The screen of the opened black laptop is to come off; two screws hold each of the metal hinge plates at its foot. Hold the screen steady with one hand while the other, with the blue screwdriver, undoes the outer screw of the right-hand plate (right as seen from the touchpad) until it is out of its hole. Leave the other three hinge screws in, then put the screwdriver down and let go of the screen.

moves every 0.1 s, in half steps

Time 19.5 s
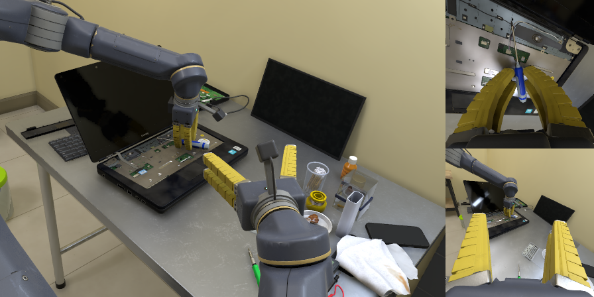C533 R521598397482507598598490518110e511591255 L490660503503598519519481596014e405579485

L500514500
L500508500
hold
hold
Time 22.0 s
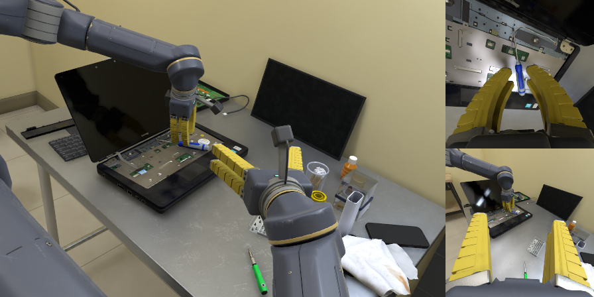C533 R525599402483517597598507516104e521580260 L488653502504598519518480596027e402576489

R524510539479506521460e544462543 L486470502498502501500
R522510539478506519460 L486474502498502499500
R521512542478508519460 L485476505
R519512542481508520466 L484476503499502498500
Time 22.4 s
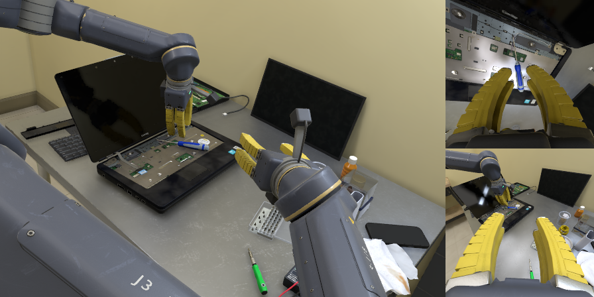C533 R530601411483529594597524510052e530573270 L485647503504598518519481596027e398572493

R519512542481508520500 L484476503498502499500
R518516555476510524500 L479474506497500497500
R520520573469516528500 L475472507497502497500
R517524587464520534500 L467468510497502497500
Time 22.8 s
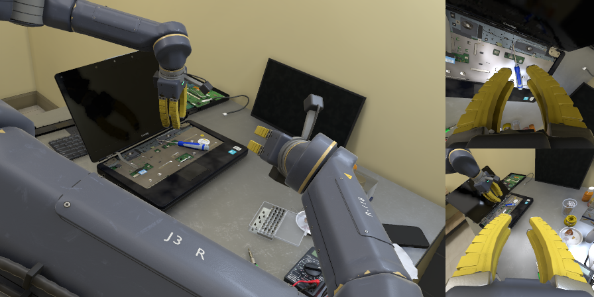C533 R534605424484543589591542496033e536572285 L480641504507598517520482596027e391569497

R512528597461526537500 L465464510494502495500
R504532603459530537500 L464464513494504495500
R490532607458534535500 L462468513496504495500
R479534604458536533500 L462470513496502495500
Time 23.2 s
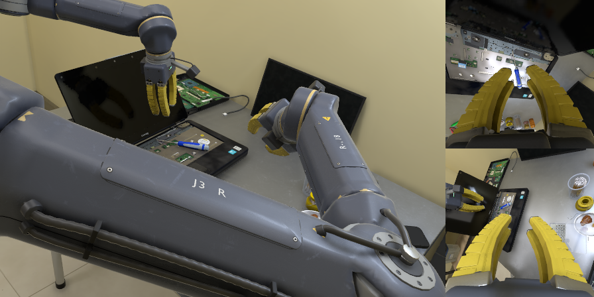C533 R535612445486563576572559464033e540574314 L473633506511598514522484596027e380565502

R468534601459536529500 L462470513494502493500
R458536598462538526500 L464472513494504493500
R449536594463540523500 L464476513496504495500
R441536590465540521500 L469478514496504495500
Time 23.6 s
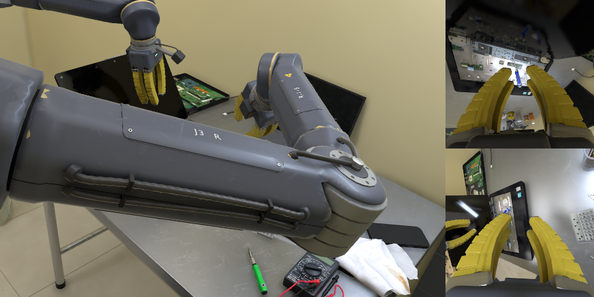C533 R526619467490580559545556431033e537573346 L465627509516598511523485596027e369563505

R433536584466540518500 L472478512494502495500
R427538578467540516500 L474480510496502495500
R422538575469540514500 L475484507496502495500
R419538570470540511500 L478486509496502495500
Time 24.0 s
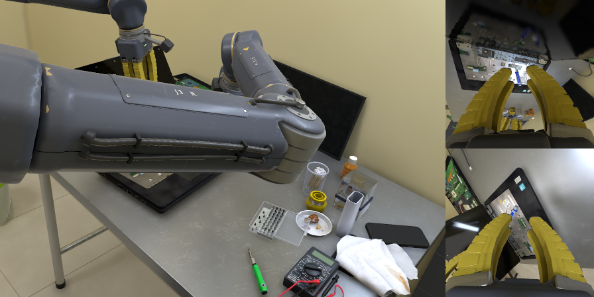C533 R512627484493592540515540410033e525571375 L459623511520598508524487596027e361562507

R420538561473538508500 L483488507497502497500
R426538551476534505500 L488492503497502497500
R435534542480530504500
R449530532484524503500 L498500501499502498500
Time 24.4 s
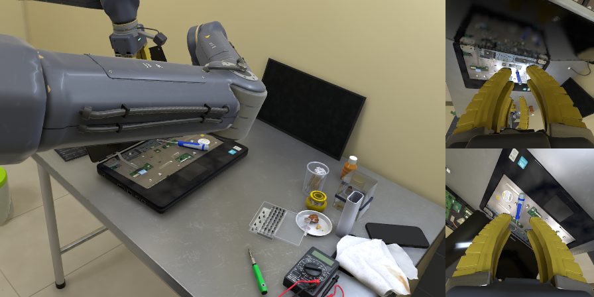C533 R496635496497597524488523403033e507570396 L456621512522597506525488596027e357561507

R467528522490514501500
R479526515496506499500
R489516505 L500500500
hold
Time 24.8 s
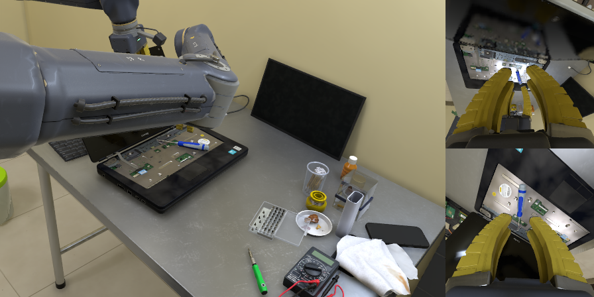C533 R491640499498598519481518403033e498571403 L456621512523597506526488596027e357562507

hold
R499516502500500500495
R500532506
R498548509
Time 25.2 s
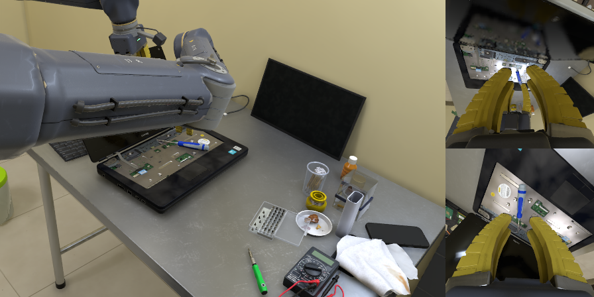C533 R490644500498598519481518403033e496573403 L456621512523597506526488596027e356562507

R499554511502498499500
R497554509502498499500
R498548509
R498538509
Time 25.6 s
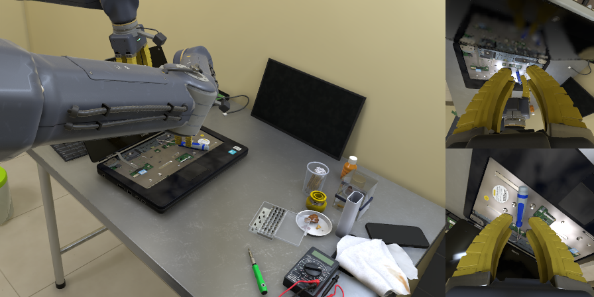C533 R490655502497598519482518403029e489578406 L456621512523597506526488596027e357562507

R500532506
R499524504
R501518504
R499510502
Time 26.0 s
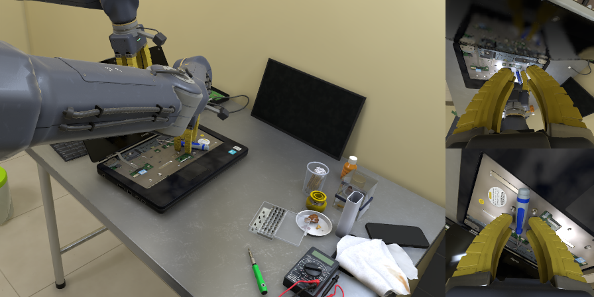C533 R490660503497598519482518403029e483580409 L456621512523597506526488596027e357562507

hold
hold
R500504500501500502480
hold
